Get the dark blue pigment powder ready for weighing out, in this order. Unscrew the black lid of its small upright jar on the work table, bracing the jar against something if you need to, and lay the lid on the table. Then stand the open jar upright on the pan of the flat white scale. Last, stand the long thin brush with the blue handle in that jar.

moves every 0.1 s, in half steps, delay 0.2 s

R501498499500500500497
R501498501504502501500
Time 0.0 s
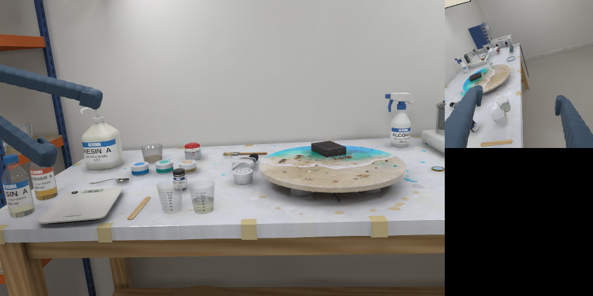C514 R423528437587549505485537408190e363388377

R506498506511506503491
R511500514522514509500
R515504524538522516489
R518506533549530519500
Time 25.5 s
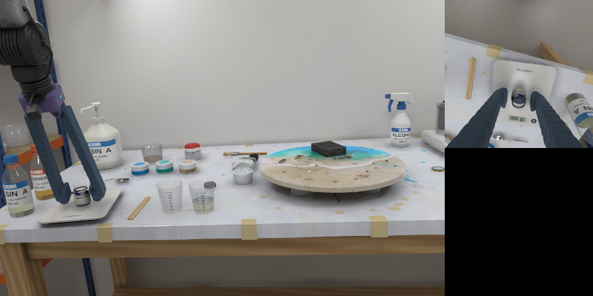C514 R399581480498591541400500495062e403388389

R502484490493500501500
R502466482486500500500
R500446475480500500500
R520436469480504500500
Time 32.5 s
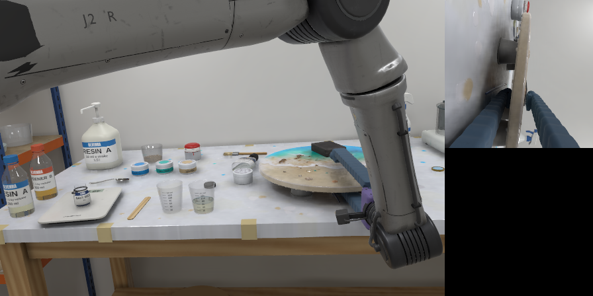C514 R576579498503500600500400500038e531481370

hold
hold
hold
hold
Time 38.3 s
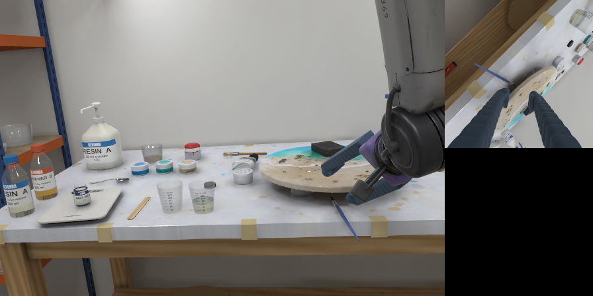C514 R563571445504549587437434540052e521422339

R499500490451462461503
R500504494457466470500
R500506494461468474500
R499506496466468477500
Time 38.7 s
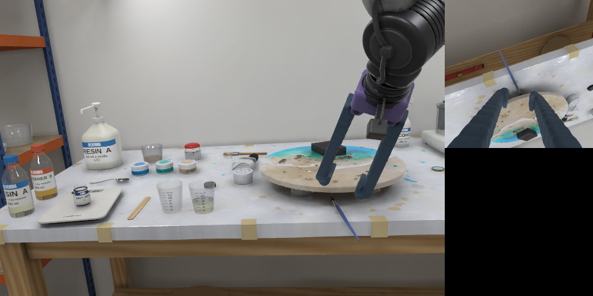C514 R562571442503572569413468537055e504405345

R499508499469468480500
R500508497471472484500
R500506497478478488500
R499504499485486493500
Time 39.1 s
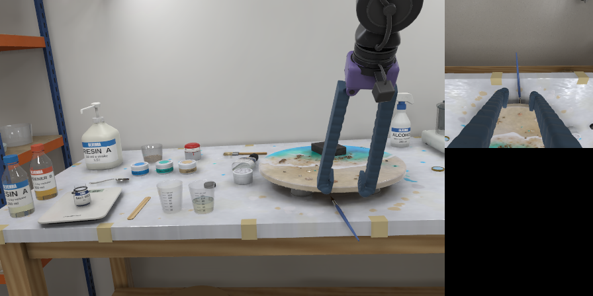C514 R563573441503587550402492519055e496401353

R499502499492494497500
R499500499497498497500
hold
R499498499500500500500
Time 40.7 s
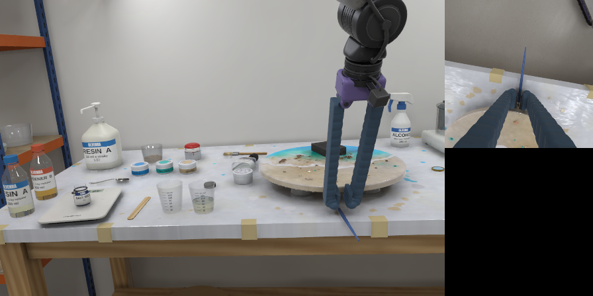C514 R563585450500593537400499503014e498412366

R500510503
R501508501
hold
R500506500500500500494
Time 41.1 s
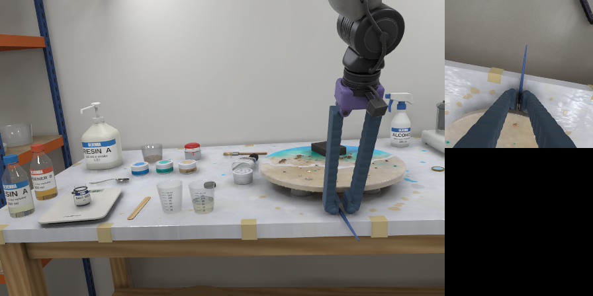C514 R563589451501593537400500503013e500414368

hold
hold
R499506501500500500497
hold
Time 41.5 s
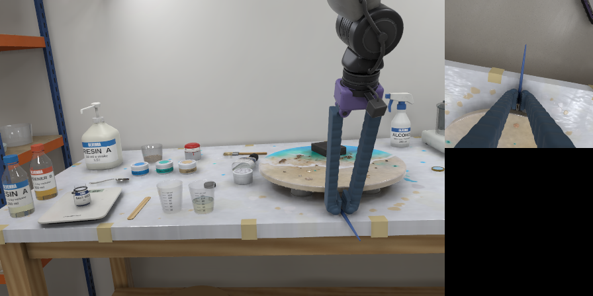C514 R564589451501593537400500503005e500414368

hold
R497506500501500501507
hold
R497508500
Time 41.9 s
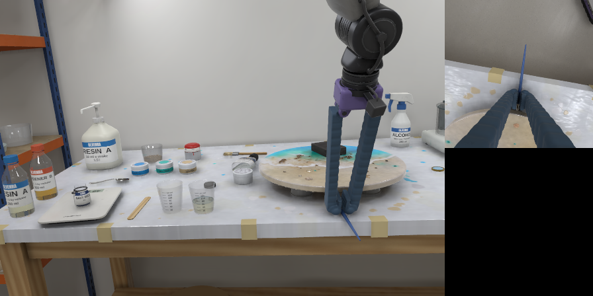C514 R564589451502593537400500503004e500414368

R499506501
R497504500
R497500500
R497498500
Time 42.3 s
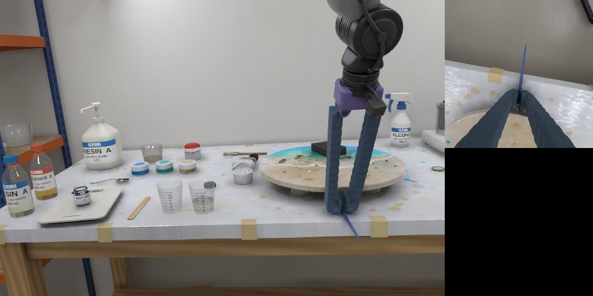C514 R564589451501593537400500503004e500414368

R499494501
R499490501
R500486497
R500480492
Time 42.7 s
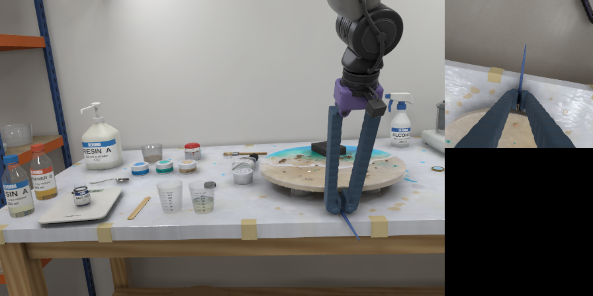C514 R563588451501593537400500503004e500414367

R500482492
hold
hold
hold
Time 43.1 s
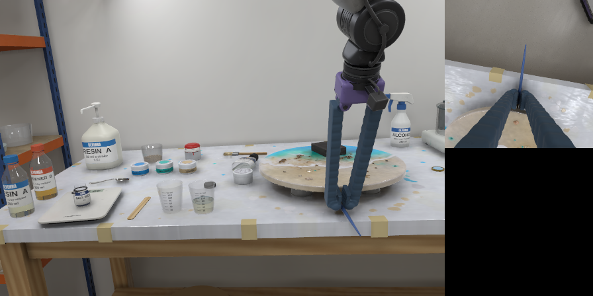C514 R563585450501593538400500503004e499412366

R499496499
R492496497497506500500
R483494494494514500500
R463492491490524501500
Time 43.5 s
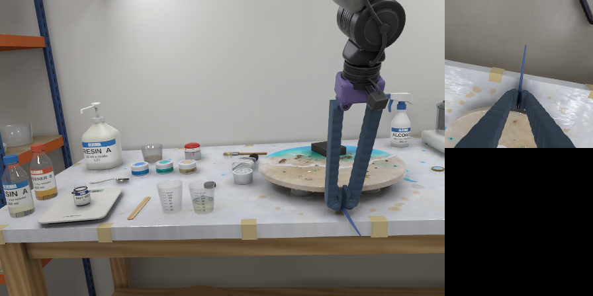C514 R563585450501593537400500504004e499412366

R445492489486532503500
R428490495484532504500
R415488501484528504500
R409488507486522505500
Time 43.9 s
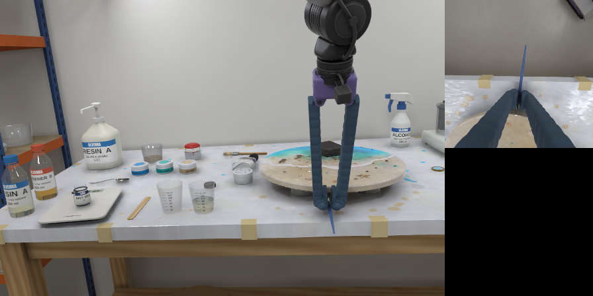C514 R554584448507595531403500523004e491406368

R409488510489520505500
R411484511490520507500
R412480510489520508500
R423460510484526512500
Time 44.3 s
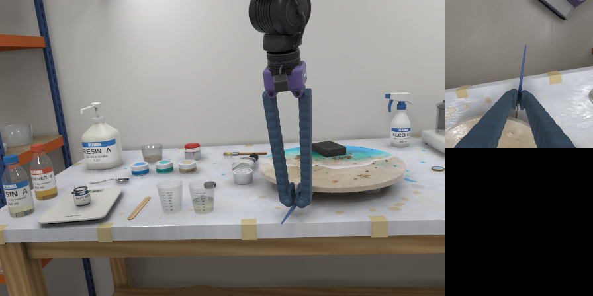C514 R537582450509597522407500538004e477399374

R433440509481532518500
R443420508478540524500
R449408508476544526500
R442410512476540526500
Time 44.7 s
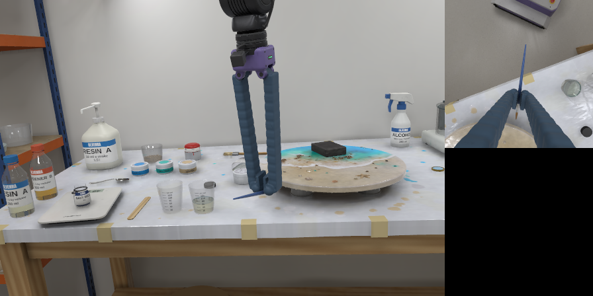C514 R518572452504600508419499558004e466396378

R428422514480536525500
R412440518485530525500
R401450521491526528500
R394460525495522530500
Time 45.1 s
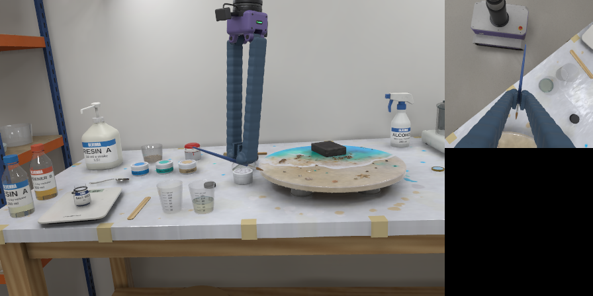C514 R505554455488599493439498579004e463398383

R386464526497520528500
R384466529497520528500
R384468529497520528500
R385472528498520530500
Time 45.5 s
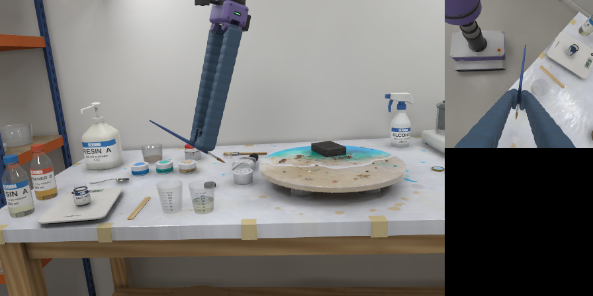C514 R481546460471595492453493588004e461399386

R384476529497520531500
R384480529495518530500
R384486529494518528500
R381488529492518530500
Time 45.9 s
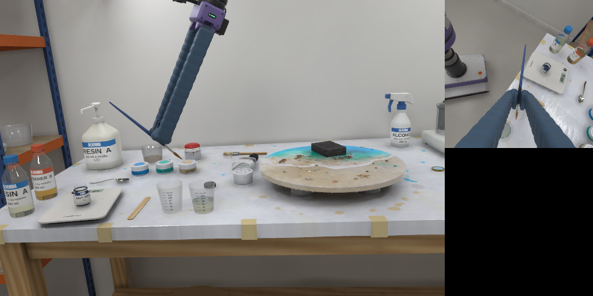C514 R459542465455589494466490594004e458399388

R382492528492518530500
R385496531492518530500
R382498531492518530500
R382500531491516528500
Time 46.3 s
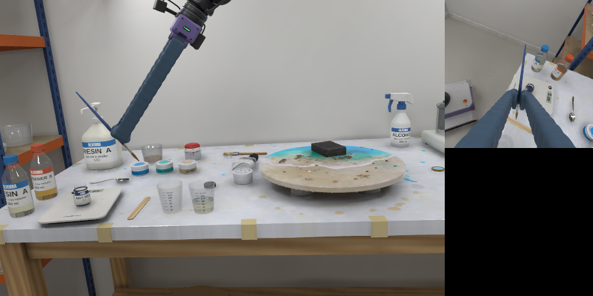C514 R434540471440580494480492598004e455402393

R386502529491516528500
R398510527493514524500
R416516523494512523500
R450522515497508514500
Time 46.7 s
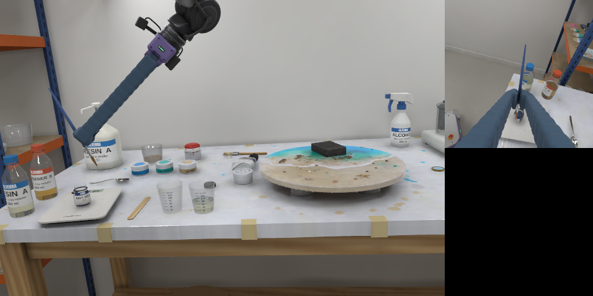C514 R406542477425566496493498600004e451408400

R483524508
R499514501
R500502500501502501500
hold
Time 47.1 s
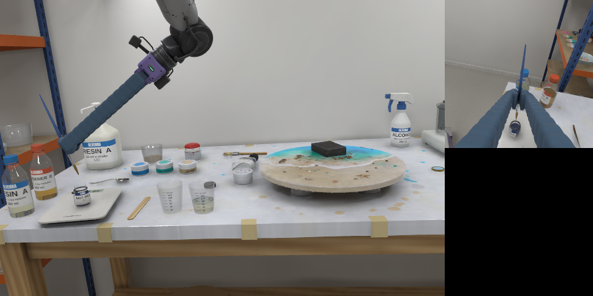C514 R397547480419559497497501600004e450414406

hold
R501510499
R501524499
R503534497
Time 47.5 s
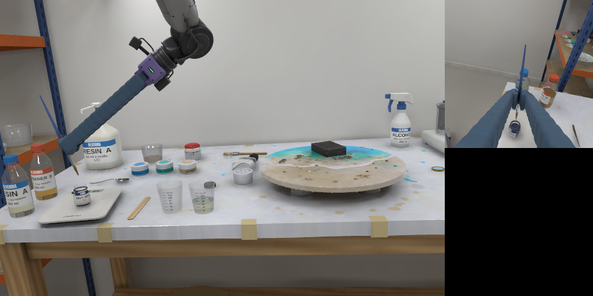C514 R397547480419559498498500600004e450414406

R506538497
R506542497
R507540499
R508536500
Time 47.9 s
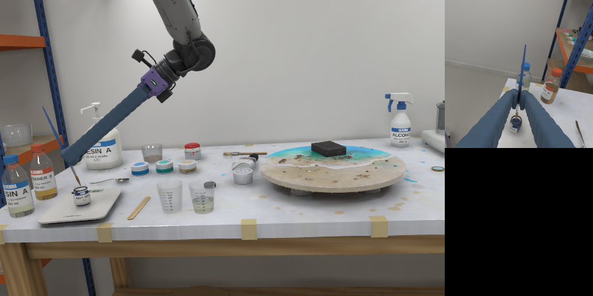C514 R397555479419559498497500600004e452418409

R508532500
R506524500
R503516497
R503508497
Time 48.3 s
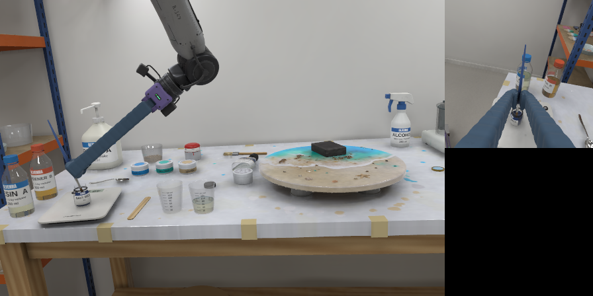C514 R399564479419558498497500600004e454424412

hold
hold
hold
R500498500500500500538
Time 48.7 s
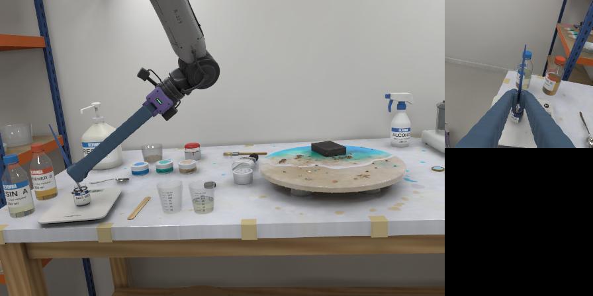C514 R399566479419559498498500600004e455425413

hold
hold
R500496497
R506490497
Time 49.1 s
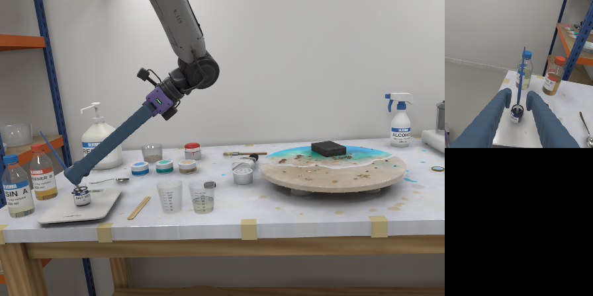C514 R399566479419559498497500600040e455425413

R516480499
R528468500
R540454501
R545434501500500494512
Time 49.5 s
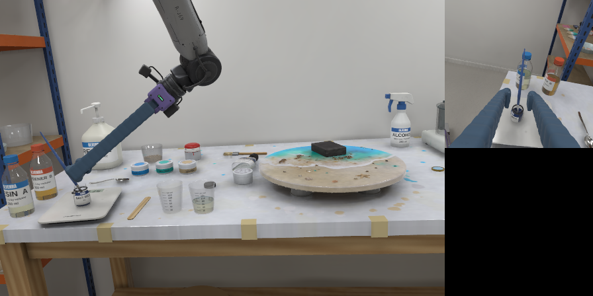C514 R400564479419559498498500600044e455424412

R542412501500500486500
R534404498500500480519
R527408499500498480500
R520426500500498483504
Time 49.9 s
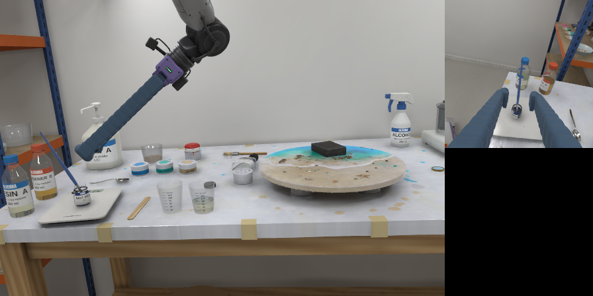C514 R410548480423564499498500600061e456415405

R514448500499498487500
R507470499
R503490500499500499500
hold
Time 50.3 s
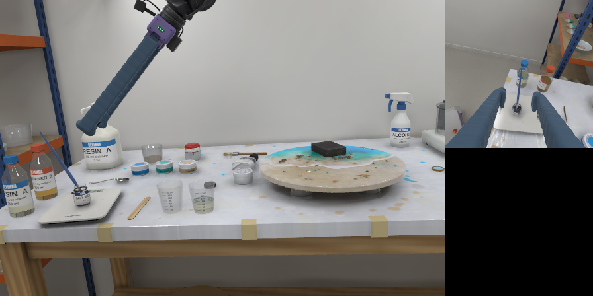C514 R414534480432573499498500600070e449402396

R499496499
hold
hold
hold
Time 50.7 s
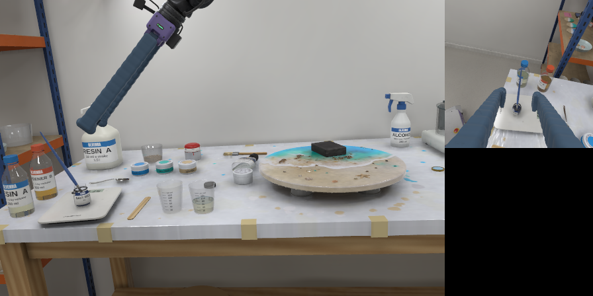C514 R414533480432573498498500600070e449402395

hold
hold
hold
hold
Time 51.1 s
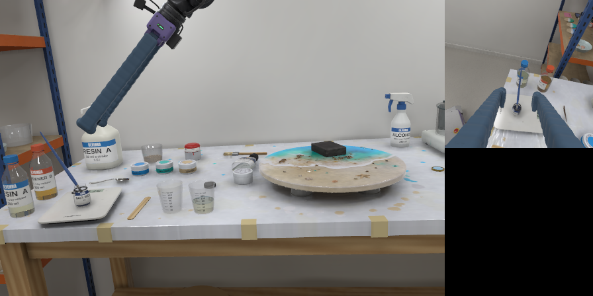C514 R414533480432573498498500600070e449402396

hold
